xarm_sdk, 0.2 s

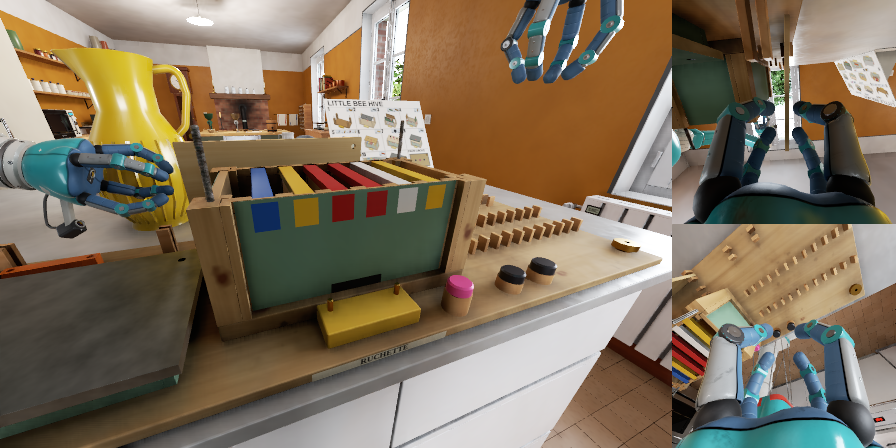R 429 -385 261, 0 0 -100, -96 -29 0, 37, tips 0 -25 123, 25 0 123, 0 25 123, -25 0 123. L 567 113 120, 5 -97 -25, 76 20 -62, 32, tips 0 23 123, 22 0 123, 0 -22 123, -22 0 123. Base. Head -17 24. Camera 165 -27 209, 87 -27 -41, -30 -96 0
right.set_servo_cartesian([428.6, -384.6, 260.9, -179.8, -0.2, -73.1])
right.set_gripper_position(248)
right.move_thumb(0.0, -25.2, 122.7)
right.move_index(24.6, 0.0, 122.7)
right.move_middle(0.0, 24.9, 122.9)
right.move_ring(-25.1, 0.0, 123.0)
left.set_servo_cartesian([566.9, 113.1, 120.3, -111.8, 48.2, 166.3])
left.set_gripper_position(215)
left.move_thumb(0.0, 22.8, 123.3)
left.move_index(22.5, 0.0, 123.2)
left.move_middle(0.0, -22.4, 123.1)
left.move_ring(-22.4, 0.0, 122.8)
base.move(0.0, 0.0, 0.0)
head.move(-17.2, 24.0)

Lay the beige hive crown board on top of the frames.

right.set_servo_cartesian([428.7, -384.7, 260.9, -179.8, -0.1, -73.1])
right.move_thumb(0.0, -24.6, 122.8)
right.move_index(24.9, 0.0, 122.8)
right.move_middle(0.0, 25.3, 122.8)
right.move_ring(-25.6, 0.0, 122.9)
left.set_servo_cartesian([568.8, 109.6, 118.8, -111.8, 48.2, 166.3])
left.move_thumb(0.0, 22.4, 123.2)
left.move_index(21.7, 0.0, 123.1)
left.move_middle(0.0, -21.7, 123.1)
left.move_ring(-21.6, 0.0, 122.7)
base.move(-0.1, 0.0, 0.0)
head.move(-17.1, 24.0)
